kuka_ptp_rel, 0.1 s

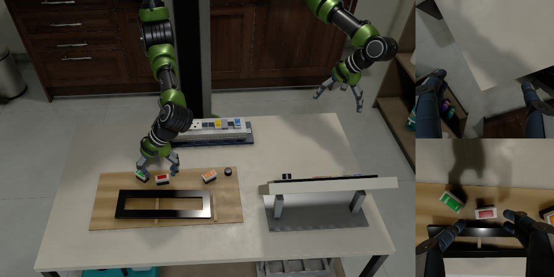R joints 21 18 68 -40 -88 -86, 514 -461 868, 0 0 -100, 39 92 0, 65, tips 0 -42 146, 12 40 146, -12 40 146. L joints -1 48 33 22 -115 35, 657 171 958, 0 0 -100, -86 -51 0, 126, tips 0 75 145, 12 -74 147, -12 -74 147. Torso joints 757. Base. Camera 1206 -717 1762, -59 37 -72, 55 83 -2

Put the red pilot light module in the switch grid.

R: PTP_REL {A1 -0.09, A2 0.02, A3 -0.78, A4 -0.01, A5 0.52, A6 0.55}
R: GRIP(62.5)
R: SET_thumb({thumb_x 0.0, thumb_y 2.4, thumb_z 0.0})
R: SET_index({index_x 0.0, index_y -3.1, index_z 0.0})
R: SET_middle({middle_x 0.0, middle_y -2.1, middle_z 0.0})
